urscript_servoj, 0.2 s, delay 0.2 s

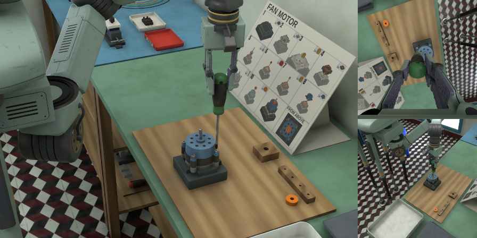R joints -60 119 60 107 52 105 45, 598 -33 283, 0 0 -100, -96 26 0, 31. Torso joints 601. Base. Camera 122 -944 864, 32 77 -55, 92 -38 0
servoj([-1.0510, 2.0822, 1.0549, 1.8669, 0.9029, 1.8396, 0.7894])
rq_move(189)
set_torso([0.601])
set_base([0.000, 0.000, 0.0000])

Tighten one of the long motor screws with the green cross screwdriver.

servoj([-1.0485, 2.0795, 1.0543, 1.8644, 0.9089, 1.8412, -0.1595])
rq_move(208)
set_base([0.000, 0.000, -0.0001])
